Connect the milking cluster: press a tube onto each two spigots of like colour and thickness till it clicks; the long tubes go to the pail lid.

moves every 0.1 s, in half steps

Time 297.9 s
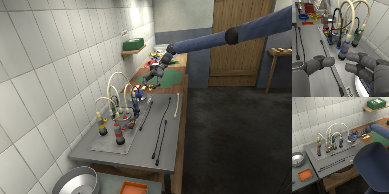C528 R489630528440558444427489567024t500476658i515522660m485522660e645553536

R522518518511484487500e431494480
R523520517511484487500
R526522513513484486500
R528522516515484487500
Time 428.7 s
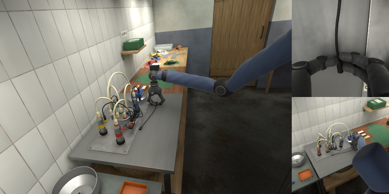C528 R500675538500600500406500533006t500482658i515506660m485516660e604612465

hold
R502498496
hold
hold
R510486494503508505500t500510495i500492496m500491496
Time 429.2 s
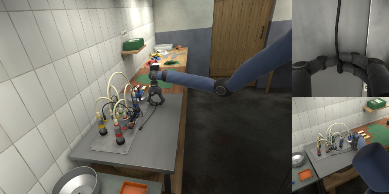C528 R500675538500600500406500533006t500482658i515506660m485515660e604612465

R516474488506516510500t500517490i500487492m500486493
R525460483507526517500t500521487i500483490m500482491
R531452478508532518500i500484490
R536450475507536521500t500520487i500484490
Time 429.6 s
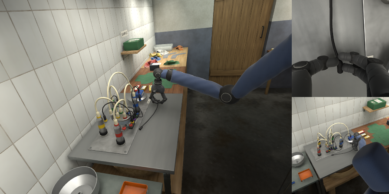C528 R505669535490599505413489548002t500485658i515504659m485515659e611622455

R539452471507538524500m500482490
R541456467505542525500
R543460462502542524500i500484490
R543462459500542525500
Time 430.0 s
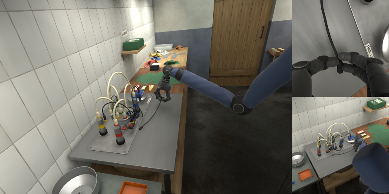C528 R513660529475596514434473570002t500485658i515504659m485514660e622633441

R545462458500542528500
R546462455500542528500m500481490
R547462453500542528500
R548462452500540528500
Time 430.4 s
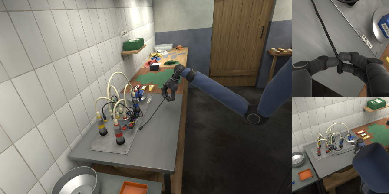C528 R521652520462590523465463586002t500484658i515504659m485514660e638642428

R551460452499538531500t500521487
R550458451499538531500
R550458451499538531500
R548458452497534532500
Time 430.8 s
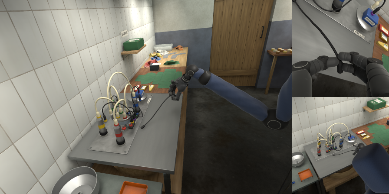C528 R532644511452581534499460592002t500485658i515504659m485514660e661648425

R547456453496532534500
R543458450496530534500e629498541
R541460451495526535500e629488558
R537464451492522534500e606486541
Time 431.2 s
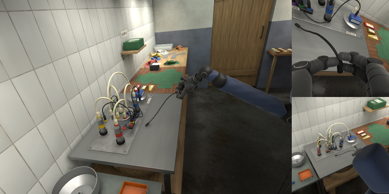C528 R541635501442569543528467590002t500485658i515504659m485514660e689647435

R533466453492520534500e583488517
R529468449491520537500
R526468444491520540500
R522468437489518541500
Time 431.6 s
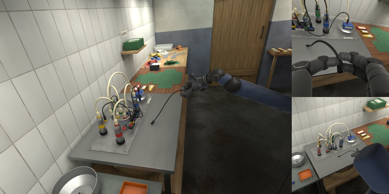C528 R546629493434558547546481587002t500485658i515504659m485514660e705646433

R514470437490518543500e536508397
R502472435490516543500e530504416
R489474433490514543500e526500453
R471478429490514543500e508500474
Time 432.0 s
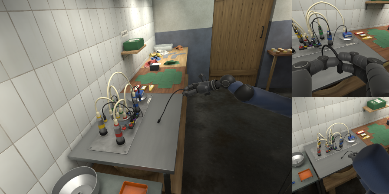C528 R547622478424539552559508580002t500485658i515504659m485514660e711647415

R456482426491512540500e487504482
R439486424491510537500e462508485
R425488425492510534500t500518488i500486491m500483491e441512494
R410494431494508531500t500515490i500488493m500486493e421512487
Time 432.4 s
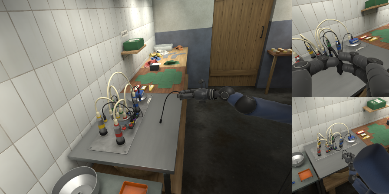C528 R537619465421523556561528574002t500485658i515503659m485514660e703648411

R399500440498506524500t500512493i500491495m500489495e411512473
R388508453499502519500t500510494i500492496m500490495
R383512465502500515500t500512494m500489495
R382516475505500509500t500512493i500491495
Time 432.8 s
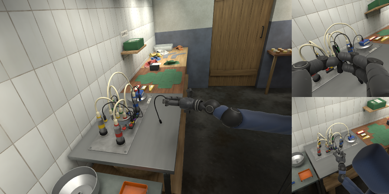C528 R511620453420510559558540571003t500484659i515504660m485515660e683650405

R380518483507498505500t500514492i500489494m500487494e394496503
R381520489509498500500t500516490i500488492m500485492e392492513
R381522497511498496500t500518488i500486491m500483491e391488514
R383526500514498492500t500520487i500485490m500482490e391484514
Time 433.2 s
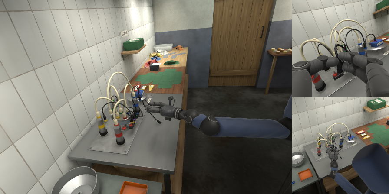C528 R485625450420504560557536574002t500484659i515503660m485514660e660649405

R387532504516500491500t500522485i500483489m500481489e396480515
R404540509515500489500e409478517
R419544512515498489500
R439542514513498490500m500481489
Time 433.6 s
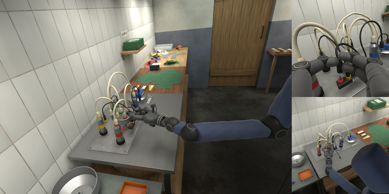C528 R464633451420502561559524577002t500484659i515503660m485514660e641645407

R457536513508500491500
R471528510507500492500
R479520507506498494500
R490512503t500521486i500484490m500482490
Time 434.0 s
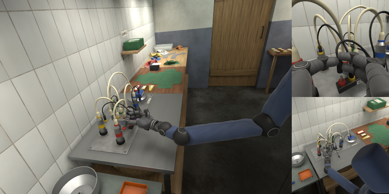C528 R456640453420502561560516578002t500484659i515503660m485514660e633642409

R498502501t500518489i500487492m500484492
Rt500514492i500489494m500487494
Rt500511493i500492495m500490495
hold
